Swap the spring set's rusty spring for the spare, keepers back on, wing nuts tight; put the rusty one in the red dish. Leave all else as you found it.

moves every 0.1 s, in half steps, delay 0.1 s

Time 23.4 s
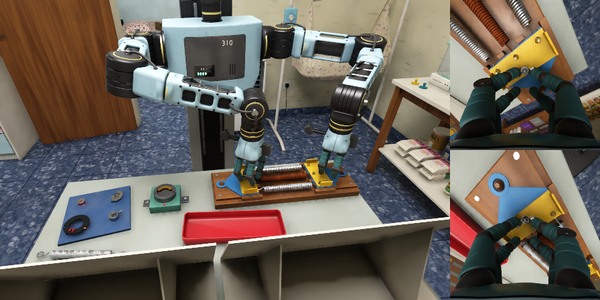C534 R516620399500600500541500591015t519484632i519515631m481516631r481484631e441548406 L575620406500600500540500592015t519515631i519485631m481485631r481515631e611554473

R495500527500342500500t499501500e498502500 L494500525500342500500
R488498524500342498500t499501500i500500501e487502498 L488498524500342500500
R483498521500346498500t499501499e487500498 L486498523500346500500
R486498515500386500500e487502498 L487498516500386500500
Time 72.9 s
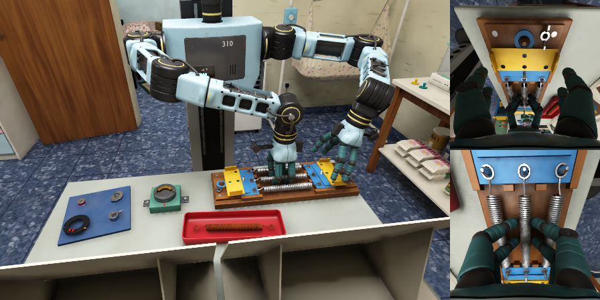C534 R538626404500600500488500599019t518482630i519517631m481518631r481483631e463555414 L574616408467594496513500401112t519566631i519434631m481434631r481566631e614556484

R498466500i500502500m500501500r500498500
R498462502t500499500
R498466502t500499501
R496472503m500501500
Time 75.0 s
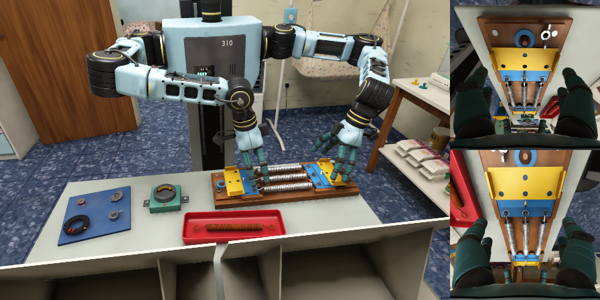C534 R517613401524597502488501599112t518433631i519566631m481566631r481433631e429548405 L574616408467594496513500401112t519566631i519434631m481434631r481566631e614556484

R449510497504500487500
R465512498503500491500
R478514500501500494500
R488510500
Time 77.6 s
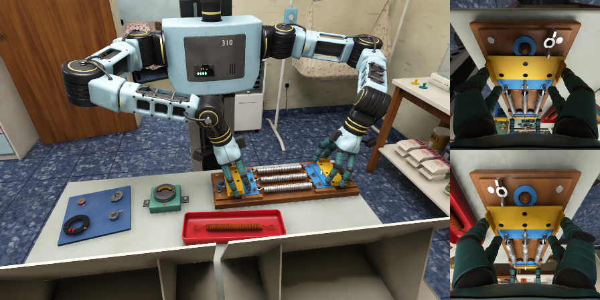C534 R507621400533594504487500599107t518438632i519561632m481547635r481453635e415553407 L574622409467594496512500401107t519562631i519439632m481454635r481548635e613557483

R498466502 L498464502
R509454505500500502500 L488452500500500498500
R528458507499500506500 L467458499501500494500
R542474509500500510500 L451474496501500492500
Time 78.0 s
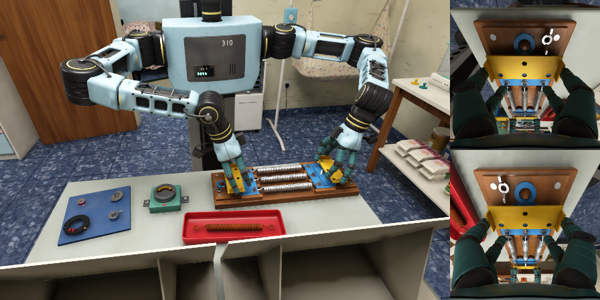C534 R508618400533594504487500599106t518440631i519562631m481542635r481458635e415552407 L574618409468595496512500401106t519560631i519438631m481461635r481540635e613556484

R548490508500500510500 L446490495502498489500
R542500507500500510500 L453500496501498492500
R532504507 L463504496501498494500
R519504505499500504500 L475504498499500496500
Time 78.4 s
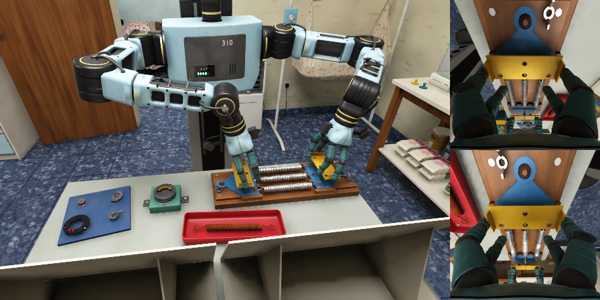C534 R514615401528596504487499599106t518440631i519562631m481541635r481458635e424550405 L568615408472596497513500401106t519560631i519438631m481461634r481540635e613556479

L486502500
hold
hold
hold
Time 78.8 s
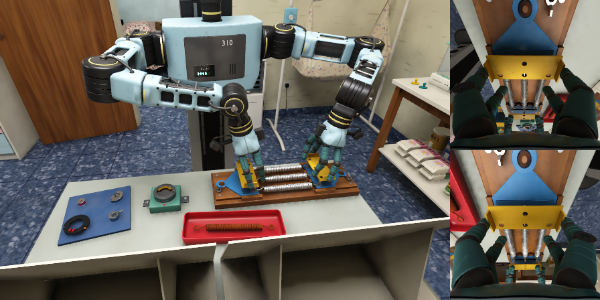C534 R517616401525597504487499599106t518440631i519562631m481541635r481458635e428551405 L564616407474597497513500401106t519560631i519438631m481461634r481540635e612557478

R498502502500500498500 L498500502
R496506503 L498504502500502502500
R496510503 L498510500
R496512501500500498500e502502500 L498514500
R498514500 L498516500t500488502i500523504
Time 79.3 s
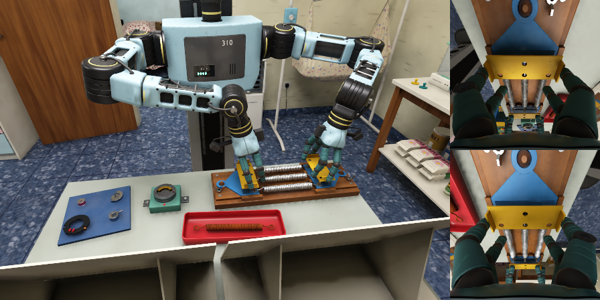C534 R517617401526596504487499599106t518440631i519562631m481541635r481458635e428551405 L564617407473596497512500401106t519560632i519438631m481461634r481540635e612557478

R498516500 L498516502
R498516502 L498514502
R496514503 L498512502
R496510503 L498510502
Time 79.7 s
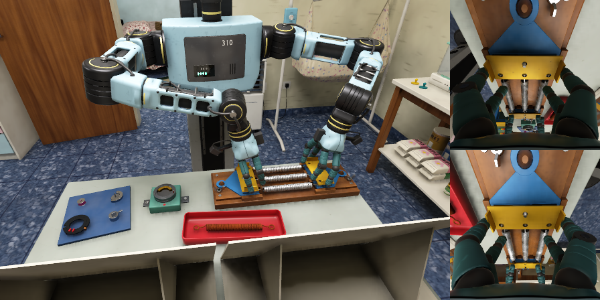C534 R517620401527596504487500599106t518440631i519562631m481541635r481458635e428552405 L564620407473596497512500401106t519560631i519438631m481461634r481540635e612558477

R498508502
hold
L498500500
hold
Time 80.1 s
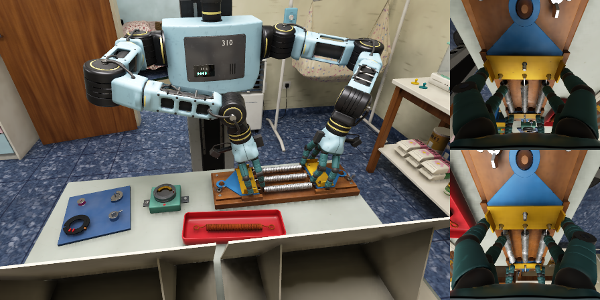C534 R517621401527596504487500599106t518440631i519562631m481541635r481458635e428553405 L564621407473596497512500401106t519560631i519438631m481461634r481540635e612558477

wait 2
Rt500509502i500485503 Lt500491502i500517503
Rt500503501i500495501 Lt500497501i500506502
Rt500499500i500501500m500501500r500499500 Lt500501500i500499500m500499500r500501500
Rt500497500i500503500m500504501r500496501 L496498503t500503500i500497500m500496500r500504500
Rt500496500m500506501r500494501 Lt500505500i500497500m500494501r500506501
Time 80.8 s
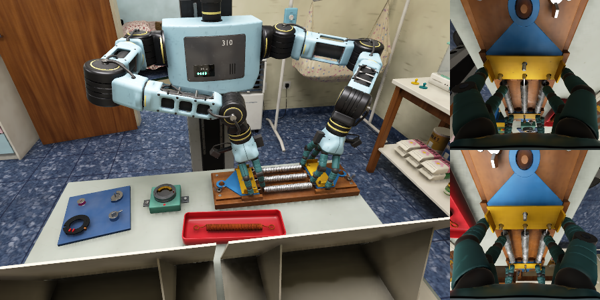C534 R518621401527596504487500599110t518438631i519564631m481542635r481458635e428553405 L564622407473596497512500401109t519562631i519436631m481461634r481540635e612558477

Rt500496500i500502500m500515499r500485499 Li500497501m500481500r500517500
Rt500498500m500517497r500483497 L498500502i500499500m500480498r500519498
Rm500516496r500484496 Lm500482496r500517496
R496496501m500511496r500489496 L498498502i500501500r500511496
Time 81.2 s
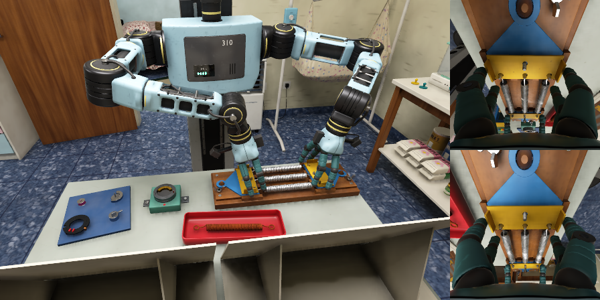C534 R518621401527596504487500599112t518434631i519566631m481554635r481446635e428553405 L564622407473596497512500401112t519566631i519433631m481446635r481554635e612558477

R496486501 L498486502m500494497
R498474502m500504498r500496498 L498474500m500496499r500504499
R498468502 L498466500r500502499
R498470502 L498468502
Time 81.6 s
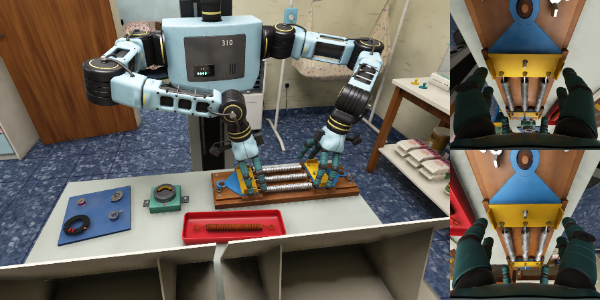C534 R517619401527596504487500599112t518434631i519566631m481565631r481435631e428552405 L564619407473596497512500401112t519566631i519434631m481435631r481565632e612558477

Rm500501500r500499500 L498478502
R498488500
hold
hold
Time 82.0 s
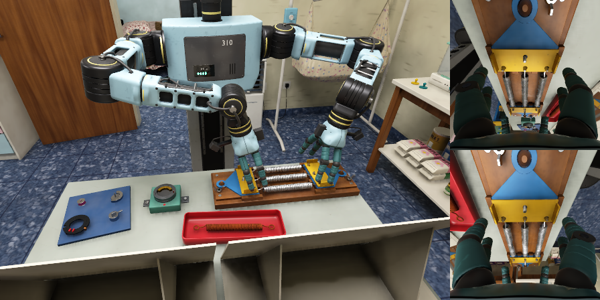C534 R517616401527596504487500599112t518434631i519566631m481566631r481434631e427551405 L564616407473596497512500401112t519566631i519434631m481434631r481566631e612557478

hold
R496494503t500506500i500493500m500494500r500507500 L500492502500486498500t500494500i500507500m500506500r500494500
R494490501t500513500i500487500m500488500r500513500 L506486501501468496500t500487500i500513500m500512500r500488500
R489488498498500502500t500512500i500487500m500488500r500512500 L514484500501436494500t500488500i500512500r500488500e505488515
R483488495499500504500t500512500i500488500m500489500r500512500 L520486499503410493500t500488500i500511500m500510500r500489500e505488519
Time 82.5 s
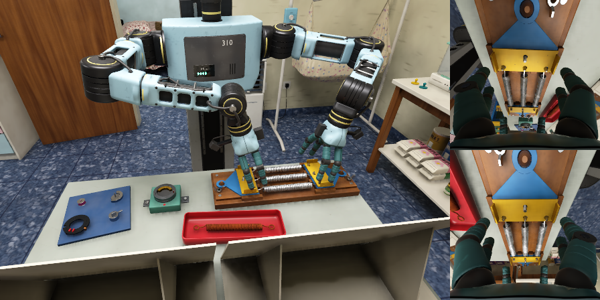C534 R517615401527596504487500599105t518440631i519560631m481561631r481439631e427550405 L564615407474596495518500402104t519560631i519440631m481439632r481561631e612557478

R474490492499500508500t500512500i500488500m500489500r500512500 L526490498505388491500t500488500i500511500m500510500r500489500e505488517
R468490489498500511500t500512500i500488500m500489500r500512500 L528494497507376491500t500488500i500512500m500510500r500488500e504490511
R461492486498500513500t500512500i500488500m500489500r500512500 L530496497509370492500t500488500i500511500m500510500r500489500
R455494483498500513500t500512500i500488500m500489500r500511500 L530496495509368494500t500488500i500511500m500510500r500489500
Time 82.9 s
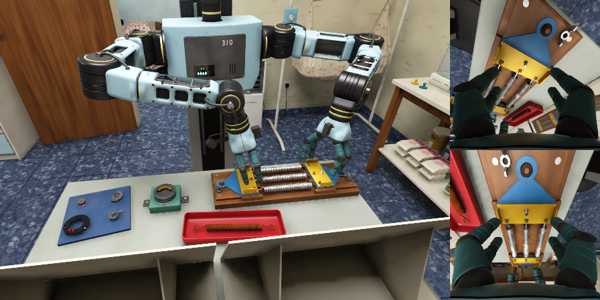C534 R514614400523597503487500599074t518455631i519546631m481548631r481454631e426549405 L569614406484598486568500427075t519545631i519453631m481451632r481547631e613555482

R451498484498502514500t500512500i500488500m500489500r500512500 L532496495511368496500t500488500i500512500m500510500r500489500
R448500482498502514500t500512500i500488500m500489500r500512500e486484502 L532498495512368498500t500488500i500512500m500510500r500488500
R450500482499502516500t500512500i500488500m500488500r500512500e488486502 L532500495512366500500t500488500i500512500m500511500r500488500
R455500483498500514500t500512500i500488500m500488500r500512500e486488502 L532500495512366500500t500488500i500512500m500511500r500488500
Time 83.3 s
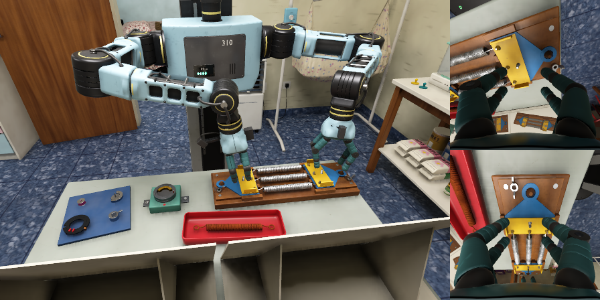C534 R506613397516599502488500599047t518470631i519532631m481535631r481467631e423547406 L574613405498599485600501493048t519530631i519466631m481462632r481534631e613554480

R457502485498500514500t500511500i500488500m500488500r500513500e488494502 L532500495511366502500t500488500i500513500m500512500r500488500
R459504485498500513500t500506500i500489500m500487500r500511500e490496502 L534502494509368505500t500494500i500512500m500513500r500487500
R461504486498500513500t500504500i500495500m500494500r500506500e492498501 L532504495507368507500t500496500i500506500m500513500r500494500
R465504488498500511500i500496500m500494500r500504500e494498501 L532504495506372509500i500505500m500507500r500494500
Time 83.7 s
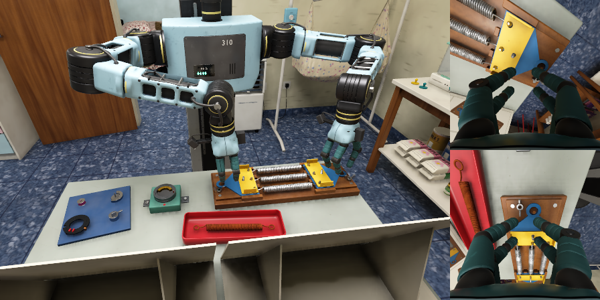C534 R499614394508600501488500599020t518483631i519519631m481522631r481481631e420545406 L580614404505600493577500563020t519517631i519480631m481475632r481521631e612555476

R470506491498500511500t500503499i500496499m500496499r500504499e494498501 L530504495506382509500t500498499i500503499m500503499r500497499
R472508493497502509500t500501500i500498500m500497500r500502500e496500501 L528506497503394508500t500499500i500502500m500503500r500498500
R477510494e498500500 L522510498501412506500m500503500
R483512495499500504500m500499500 L516512499499432504500m500502500
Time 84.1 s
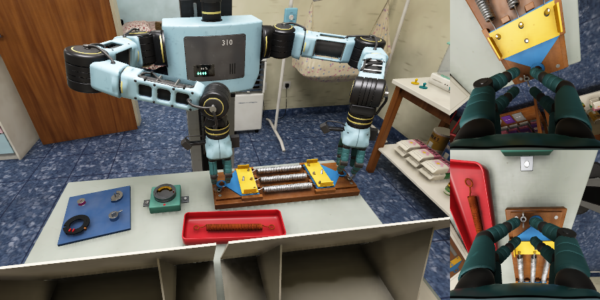C534 R494615392502600500488500599013t518486631i519515631m481516631r481485631e419545406 L585615403502600500520500598014t519515631i519485631m481483631r481516631e611555475

R489514498 L510514498499456504500
R494516499500500502500 L504514499
R496512501 L500510502500492500500
hold
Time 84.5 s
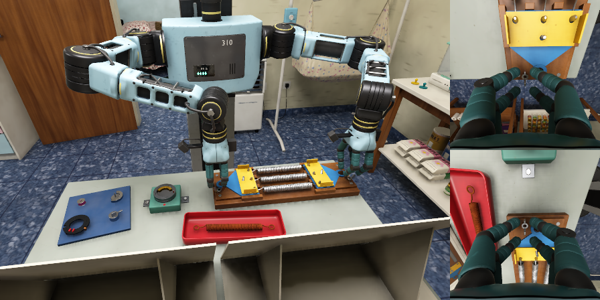C534 R492617391500600500489500599014t518485631i519515631m481515631r481485631e418545406 L588617403499600500489500599014t519515631i519485631m481485631r481516631e611556476

L498500502
hold
hold
R498500502
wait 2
R498500502
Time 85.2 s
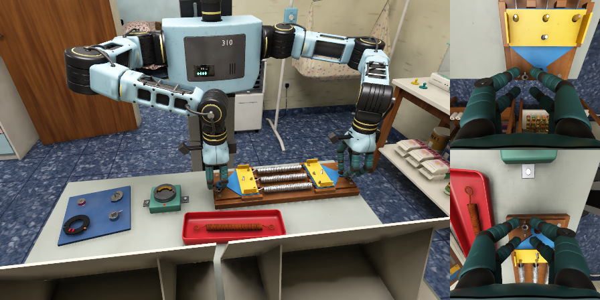C534 R492618391500600500489500599014t518485631i519515631m481515631r481485631e419546406 L588618403500600500488500599014t519515631i519485631m481485631r481516631e611556476

hold
R498500502
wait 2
R498510502 L496510503
R498522500 L496522503
R496530501 L496530503
R498528500 L498528500
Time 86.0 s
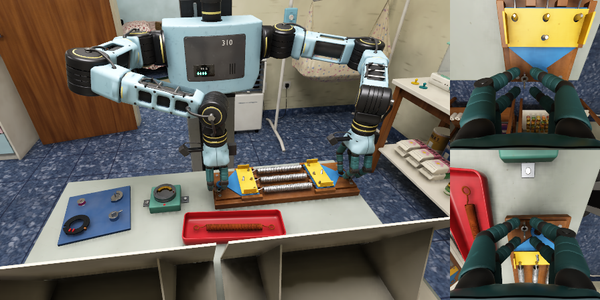C534 R492620391500600500489500599014t518485631i519515631m481515631r481485631e419547406 L588620403500600500488500599014t519515631i519485631m481485631r481516631e611557476

R498518500 L498520500
hold
hold
R496500503
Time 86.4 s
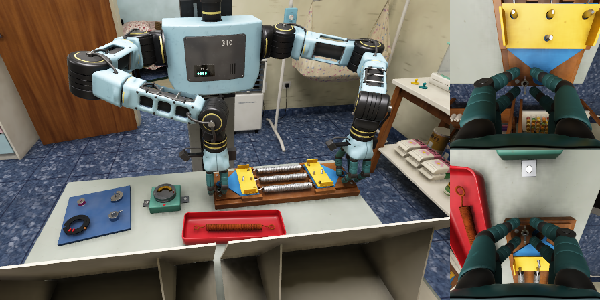C534 R492623391500600500489500599014t518485631i519515631m481515631r481485631e419548406 L588624403500600500488500599014t519515631i519485631m481485631r481516631e611558475

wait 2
Rt500506500i500495500m500495500r500506500 Lt500494500i500506500m500506500r500494500
hold
Rt500506500i500495500m500495500r500506500 Lt500494500i500506500m500506500r500494500
Rt500506500i500495500m500495500r500506500 Lt500494500i500506500m500506500r500494500
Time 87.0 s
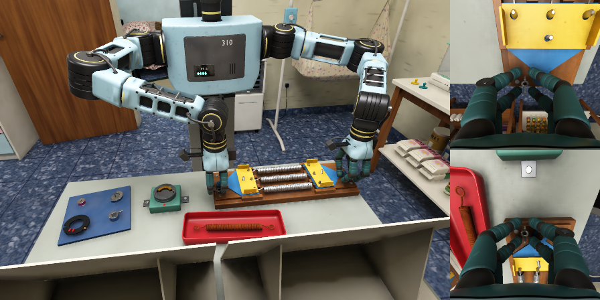C534 R492623391500600500489500599007t518489631i519512631m481512631r481489631e419548406 L588624403500600500488500599006t519511631i519488631m481488632r481512632e611558475

Rt500505500i500495500m500495500r500506500 Lt500495500i500506500m500506500r500494500
Ri500495500m500495500 Lt500498499i500504498m500504498r500496498
Rt500502498i500496498m500496498r500505497 Lt500494496i500510494m500511494r500489494
Rt500503498i500495497m500495497r500506497 Lt500498498i500504497m500505497r500495497
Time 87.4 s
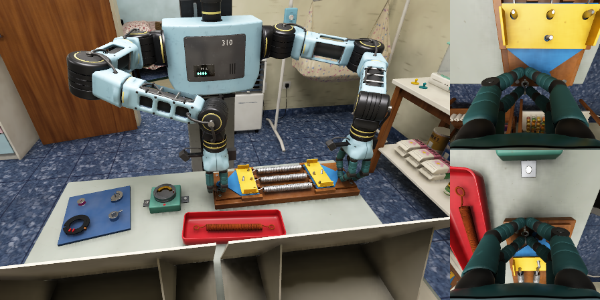C534 R492623391500600500489500599000t518494632i519508632m481509632r481493632e419548406 L588624403500600500488500599000t519506632i519493632m481492632r481508632e611558475

Rm500495497
Ri500496498
R498486502 L498484502
R498462502 L498460502
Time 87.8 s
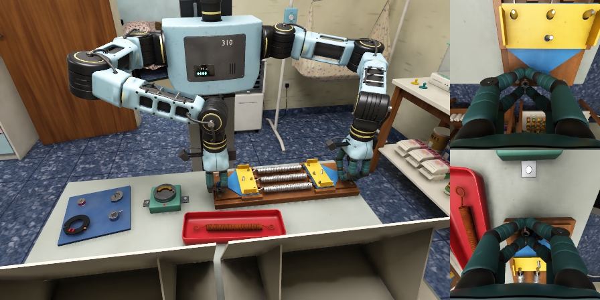C534 R492623391500600500489500599000t518494631i519507631m481509631r481493631e419548406 L588624403500600500488500599000t519506630i519493630m481492631r481508631e611558475

R505448505500486500500 L492446503500480500500
R518450509500462500500 L481450505500442500500
R531464515500438500500e530484497 L471466507500406500500
R541478517500422500500 L465480508500382500500e499494494
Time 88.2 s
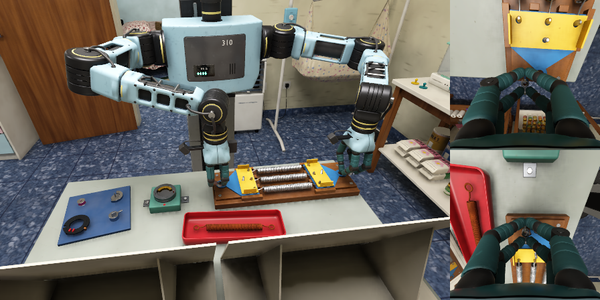C534 R493617392500600500482500598000t518494631i519507631m481509631r481493631e419546406 L587617403500600500478500598000t519506630i519493630m481492631r481508631e611556476

R544488521500414500500t500502499i500497498 L463490508500372500500e496496489
R544492521500412500500 L463494510500368500500e496500489
R542496521500414500500 L461496511500366500500e496500489
R540498520500418500500 L461498511500366500500
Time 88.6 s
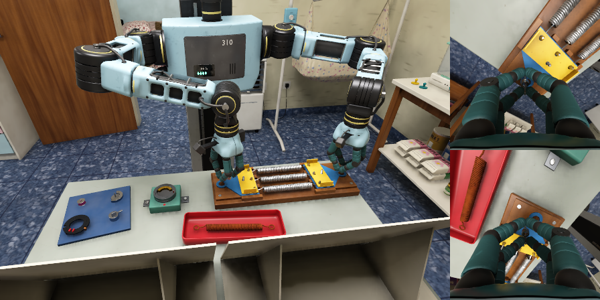C534 R500614394500600500440500580000t518494631i519507630m481509631r481493631e426545405 L582615404500600500421500561000t519506630i519493630m481492631r481508631e611556475

R536500518500426498500 L463498510500370500500
R533502517500434498500 L465500510500378500500
R527504514500444498500 L469502507500392500500
R522506512500454498500 L473504507500408500500
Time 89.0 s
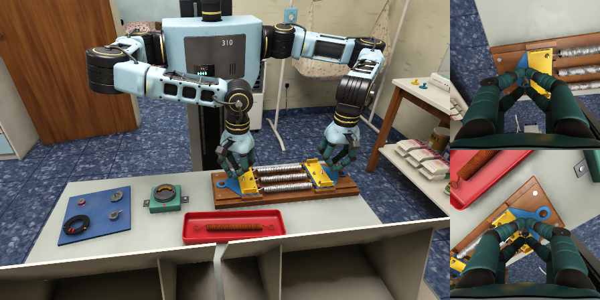C534 R507614397500600500412500547000t518495631i519508630m481509631r481493631e432546405 L576615406500600500400500492000t519506630i519493630m481492631r481508631e611556474

R516506509500464498500 L477506506500426500500t500499499
R512508508500474500500 L483508505500446500500
R507508507498484500500 L489508504500464500500
R503506504 Lt500498500
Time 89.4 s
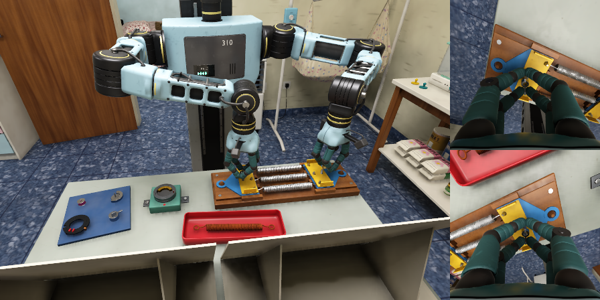C534 R510615399500600500403500525000t518495631i519508630m481509631r481493631e435547405 L572616407500600500414500449000t519507630i519493630m481492631r481508631e610557473

R498504502500496498500
hold
Lt500498499
R498498502500500500500
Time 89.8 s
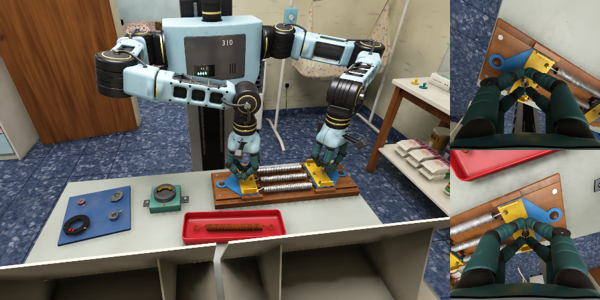C534 R511616399500600500402500522000t518495631i519508630m481509631r481493631e435548405 L572617407500600500419500442000t519507631i519493630m481492631r481508631e610558473

hold
R502498502 Lt500498499
R502500500 L496500503
R502502500
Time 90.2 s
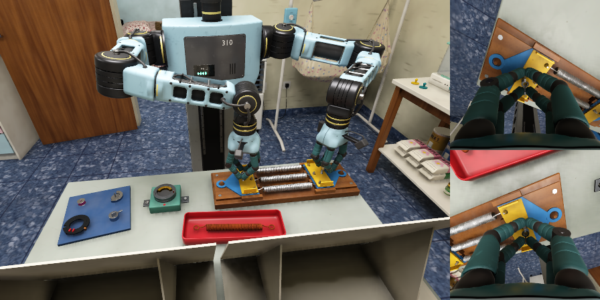C534 R511616399500600500402500522000t518495631i519508630m481509631r481493631e435548405 L572617407500600500419500442000t519507631i519493630m481492631r481508631e610558473

R500504500 L496502503
R498506500 L498504500
R498506500 L498506500
R496508503 L498508500
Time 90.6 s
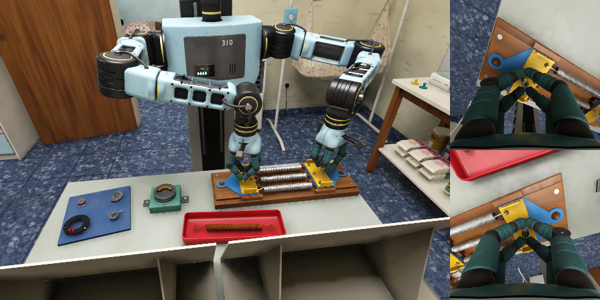C534 R511617399500600500402500522000t518495631i519508630m481509631r481493631e436548405 L571617407500600500419500442000t519507630i519493630m481492631r481508631e610558473

R498510502 L498510502
R498512502 L498512502
R498514500e506498501 L498512502i500503499
Re504498499 L498510502e499496496
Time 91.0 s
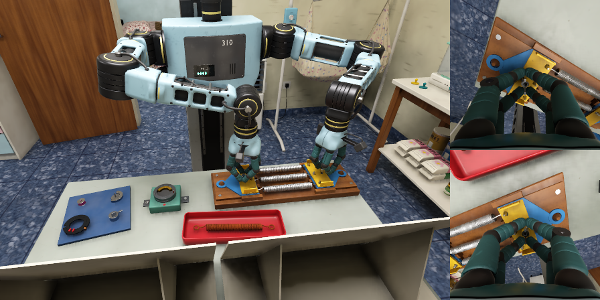C534 R511619399500600500402500522000t518495631i519508630m481509631r481493631e436549405 L571619407500600500419500442000t519507630i519493630m481492631r481508631e610559472

hold
hold
hold
hold
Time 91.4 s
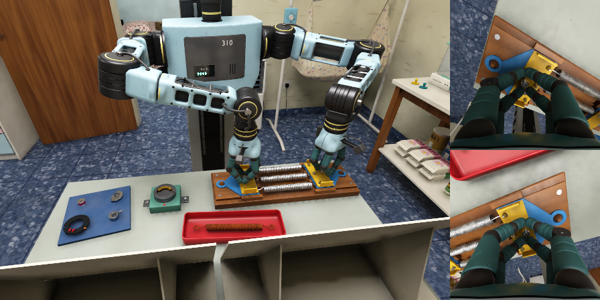C534 R511620399500600500402500522000t518495631i519508630m481509631r481494631e437549405 L571620407500600500419500442000t519506630i519493630m481492631r481508631e610558472

R498500502
Rt500499499i500499499m500497498r500501498 Lt500501500i500501500m500502499r500498499
Rt500493500i500505500m500502499r500496499 Lt500505500i500496500m500497499r500503499
Rt500490501i500508501m500505500r500492500 Lt500508501i500492501m500493500r500507500
Rt500492501m500506500r500492500 Lm500493500r500507500
hold
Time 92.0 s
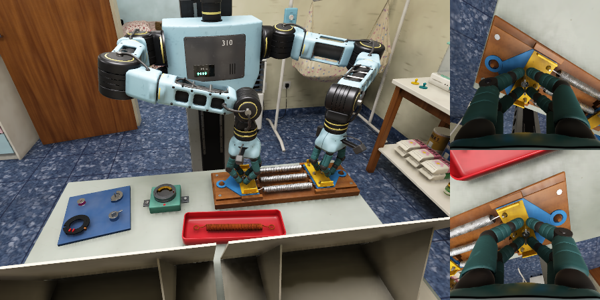C534 R511620399500600500402500522006t518489631i519511630m481511631r481490631e437549405 L571620407500600500419500442004t519511631i519490631m481490631r481510631e610558472

Rt500499500i500502500m500502500 Lt500502500r500502500
Rr500499500 Lm500499500
R496498503500502500500 L496498503
R498498514500508500500 L490496514500508500500
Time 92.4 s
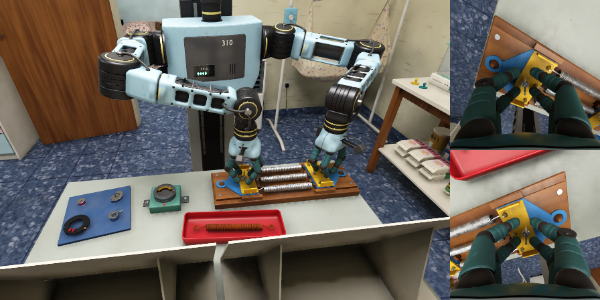C534 R511620399500600500402500522015t518485631i519515631m481515631r481485631e437549405 L571620407500600500419500442014t519515631i519485632m481485631r481515631e610558472

R503496528500520500500 L482496525500520500500
R512496534500552500500 L484496535500552500500
R517496530500586500500 L490496536500586500500
R521498515500620500500e527496504 L502496526500620500500
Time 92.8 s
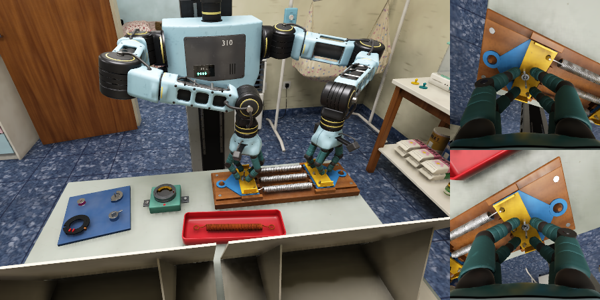C534 R512620402500600500405500532015t518485631i519515631m481515631r481485631e437549405 L570620410500600500413500451014t519515631i519485632m481485631r481515631e611558474

R518498499500640500500 L515498514502640500500
R514498485500652500500 L518498501502652500500e503494508
R506500479500656500500 L521498494500658500500e500492502
R502500477500658500500 L518498487500660500500e499492496
